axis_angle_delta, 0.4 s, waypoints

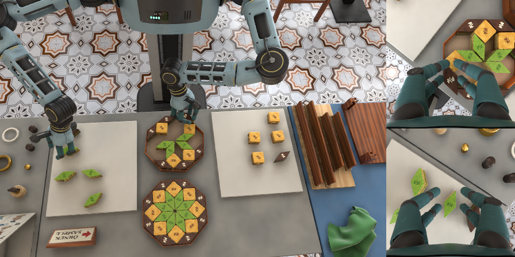R 447 -409 833, 21 -32 -92, -83 -55 0, 36, tips 19 -26 131, 19 26 131, -19 26 131, -19 -26 131. L 351 52 845, 30 25 -92, 64 -77 0, 6, tips 19 13 128, 19 -9 127, -19 -20 131, -19 21 131. Base. Camera 823 -18 1808, -40 8 -91, 7 100 6

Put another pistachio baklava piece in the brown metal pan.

right position: 0.0 0.2 0.0; gripper: 3.6; thumb: 0.0 0.0 0.0; index: 0.0 0.0 0.0; middle: 0.0 0.0 0.0; ring: 0.0 0.0 0.0
left rotation: -0.29 -0.88 0.38 0.4; gripper: 0.5; thumb: 0.0 0.0 0.0; index: 0.0 0.0 0.0; middle: 0.0 1.2 -0.5; ring: 0.0 -1.2 -0.4
base: 0.0 0.0 0.0
